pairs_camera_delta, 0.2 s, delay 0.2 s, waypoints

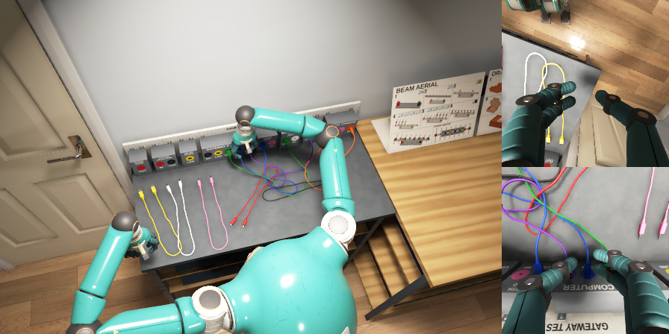R -30 -57 1514, -5 51 86, -95 23 -20, 21, tips 0 -20 146, 12 19 147, -12 18 146. L -360 281 1273, -2 52 86, -85 44 -28, 27, tips 0 23 146, 12 -21 147, -12 -21 147. Base. Camera 1384, 2 -53 -85

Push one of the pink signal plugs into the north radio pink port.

R: position x=-123 y=+29 z=-16 rotation rx=+0.6 ry=+0.5 rz=+1.4 grip=-1 thumb thumb_x=+0 thumb_y=+0 thumb_z=+0 index index_x=+0 index_y=-1 index_z=+0 middle middle_x=+0 middle_y=-1 middle_z=+0 | L: position x=+0 y=-1 z=+0 rotation rx=+0.1 ry=+0.0 rz=+0.0 grip=+1 thumb thumb_x=+0 thumb_y=+1 thumb_z=+0 index index_x=+0 index_y=+0 index_z=+0 middle middle_x=+0 middle_y=+0 middle_z=+0 | base forward=+0 left=+0 turn_left=+0.0
